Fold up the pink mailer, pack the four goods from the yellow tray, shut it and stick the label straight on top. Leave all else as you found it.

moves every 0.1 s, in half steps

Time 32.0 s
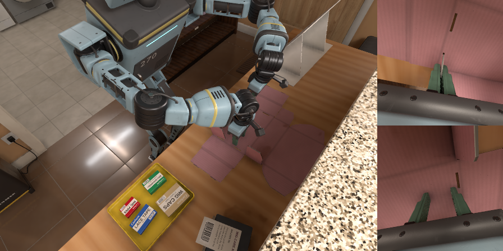C554 R536698377501600500435500424043e463626358 L557689422487599511437500422003e568626491

L505558486
L500552490
L498542493
hold
hold
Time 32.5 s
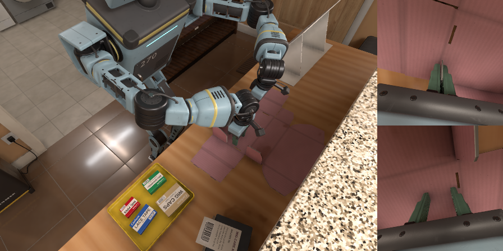C554 R536698377500600500435500424043e463626358 L559696420488599510437501422003e567629489

hold
hold
L502522494
L509526492
L509522492
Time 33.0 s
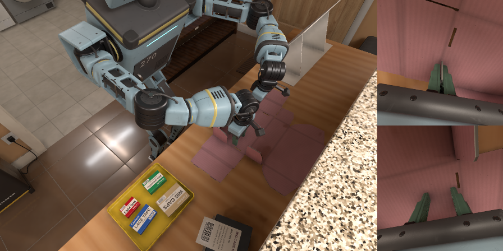C554 R536698377501600500435500424043e463626358 L560697420487599512437501422003e566630488

hold
hold
hold
R497538500487496487500
R498536499474496472500e480490480
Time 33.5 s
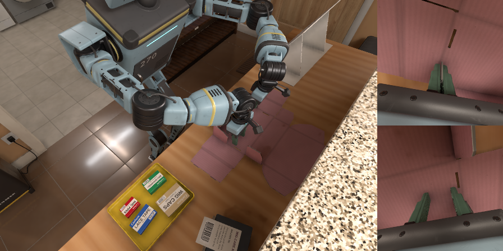C554 R536698377505600496436500424043e462625357 L560697419487599511437500422002e566631488

R498536499468496466500
R498536499467496467500
R498538499469496468500
R500538497471496472500 L504510495497500500527
R500538497484496485500 L504504495
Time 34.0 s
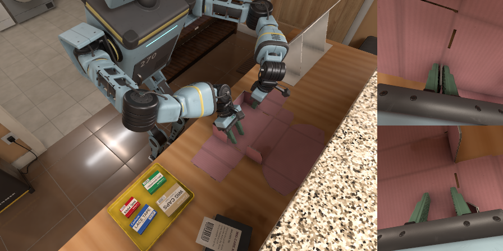C554 R536697377539586467437499423043e457621353 L560698419487599510437500422016e566631488

L504496495
L502492497
L505494494498500499500
L527486478492500491500
L554474463485502483503
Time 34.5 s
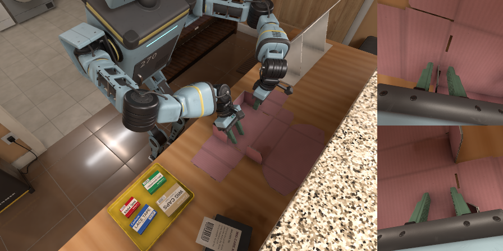C554 R536697377539586467437499422043e457620353 L564694416492600505437499422029e567629489

L571472464484504485500e501478496
L578482471488502493505e499484494
L584490479489500501500
L584496486491500505503
L584498489491500505500
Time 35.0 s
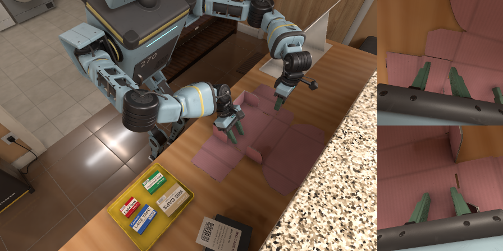C554 R536697377539586468437499422043e457620353 L585689411494600494436492423039e566627487

L579500490492500507500
L550502493495500504500
L519504495
hold
hold
hold
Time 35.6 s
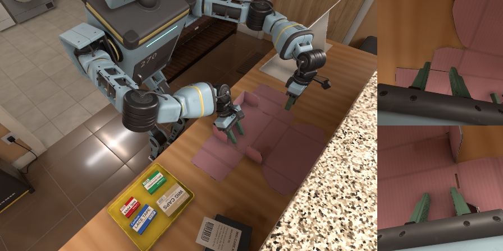C554 R536697377539586468437499422043e457620352 L594689410493599491436488424039e565628483

hold
L501502498
L500502500
hold
L502504497
hold
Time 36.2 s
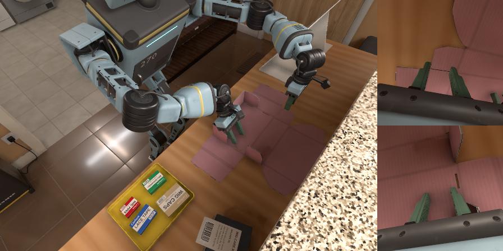C554 R536697377539586468437499422043e457620352 L593689410493599491436488424039e565628484

hold
L504536498502502501500
L506564499
L502562497
L500536493
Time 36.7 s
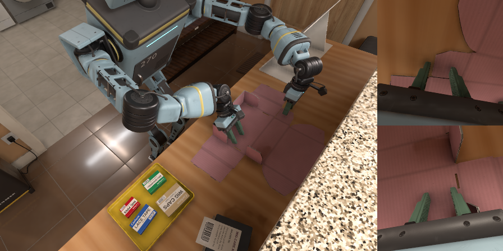C554 R536697377539586468437499422043e457620352 L594698410492599492436488424039e564632482

L496518492
L493514487
L489514484
L487510480
L486508482
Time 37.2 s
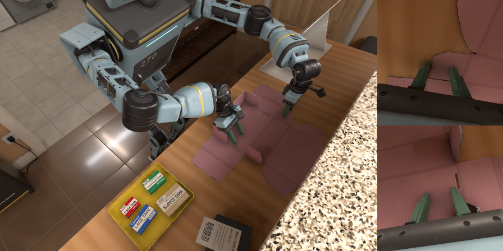C554 R536697377539586468438499422043e457620352 L593699409494600493436490424041e563632480

L491506485
R500540497498502499500 L493502490
L493498487
L493488487
L489474484
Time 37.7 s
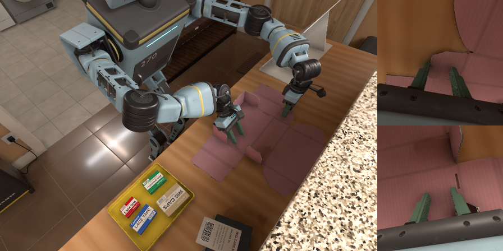C554 R536697377539586467438499422042e457620352 L592697408494600493436490424041e563632480

L483462479496502505500
L478456473
L468456463
L461464452496500505500
L453476446495502506500
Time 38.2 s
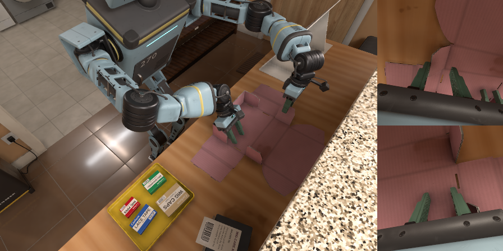C554 R536697377539586467438499422043e457620352 L587683402493599492436489424041e562626477

L451492442495502506500
L451510442495502506500
L453528446495500506500
L461546455497500508500
L470558464497500508500
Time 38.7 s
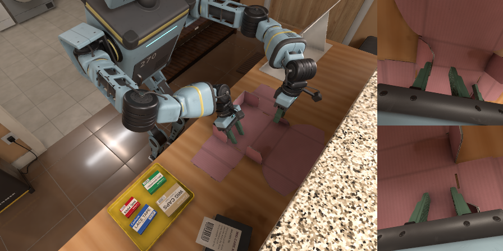C554 R536697377539586467437499422043e457620353 L575685388490599488436485425039e556625467

L480568477497500508500
L485550476494500505500
L491546485495500504500
L496540489
L499526494
